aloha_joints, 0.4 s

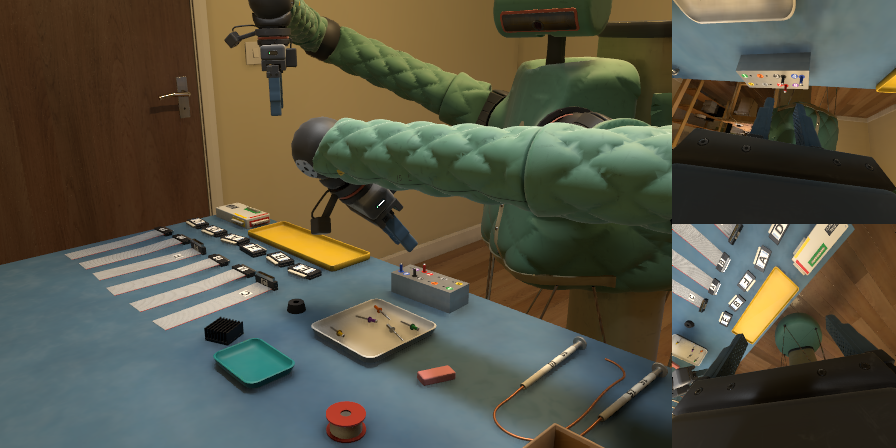R joints 115 28 -86 106 -65 98 -99, 641 20 278, 0 0 -100, 0 -100 0, 110. L joints 133 77 -128 129 136 -102 71, 438 372 101, -60 -22 -77, 34 -94 0, 28. Torso joints 445. Camera 586 1267 417, -5 -95 -30, -100 6 -3
[2.320, 1.343, -2.235, 2.245, 2.381, -1.776, 1.245, 0.25, 2.004, 0.488, -1.509, 1.851, -1.131, 1.710, -1.735, 1.00, 0.445]

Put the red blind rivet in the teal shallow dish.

[2.246, 1.365, -2.181, 2.274, 2.355, -1.763, 1.261, 0.21, 2.003, 0.488, -1.510, 1.852, -1.132, 1.709, -1.734, 1.00, 0.447]
